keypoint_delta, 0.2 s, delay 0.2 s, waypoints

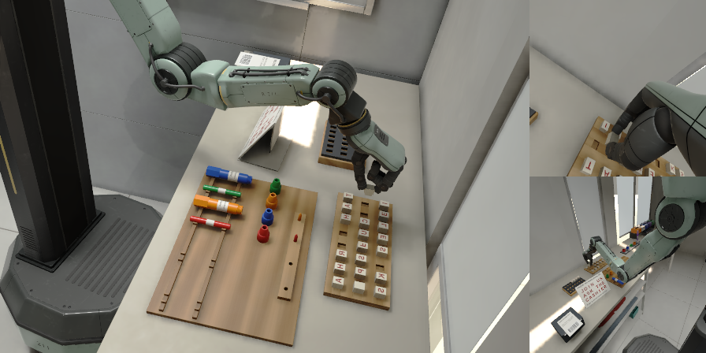R 309 725 807, 1 100 0, 97 -1 -24, 5, tips 19 39 148, 21 72 150, 8 53 77, -14 50 68. Base. Camera 805, 8 67 74, 99 -11 0

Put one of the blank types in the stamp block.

R508495557504501498494501501t501512496i502489497m500501498r500502499 B500500501
